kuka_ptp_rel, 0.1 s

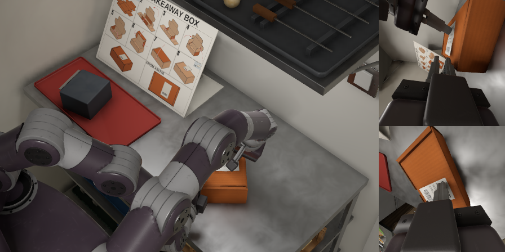R joints -9 73 -7 65 -151 -46 144, 601 -21 85, 5 37 -93, 43 -85 -31, 0. L joints -52 52 58 55 79 -80 -105, 487 -4 98, 90 42 -11, -10 -4 -99, 16. Torso joints 804. Base. Camera -165 -621 1311, 46 47 -75, 71 -71 0

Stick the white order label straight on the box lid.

R: PTP_REL {A1 0.03, A2 -0.45, A3 0.00, A4 0.34, A5 -0.04, A6 -0.10, A7 0.04}
L: PTP_REL {A1 1.07, A2 -1.74, A3 1.33, A4 1.73, A5 -1.27, A6 -0.09, A7 1.35}
